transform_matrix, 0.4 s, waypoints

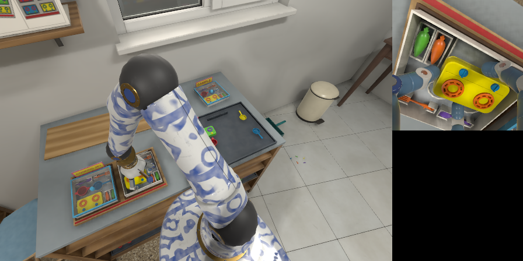R 400 184 48, 7 -4 -100, 5 100 -4, 60, tips 0 -34 146, 37 21 146, -33 20 146. Base. Camera 7 118 781, 55 -27 -79, -44 -90 0
matrix: -0.996 0.052 0.073 0.400 0.049 0.998 -0.042 0.184 -0.075 -0.038 -0.996 0.048; gripper: 0.060; thumb: 0.000 -0.034 0.146; index: 0.037 0.021 0.146; middle: -0.033 0.020 0.146
base: 0.000 0.000 0.000

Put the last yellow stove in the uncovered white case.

matrix: -0.996 0.052 0.073 0.400 0.050 0.999 -0.021 0.187 -0.074 -0.017 -0.997 0.044; thumb: 0.000 -0.035 0.146; middle: -0.034 0.020 0.147
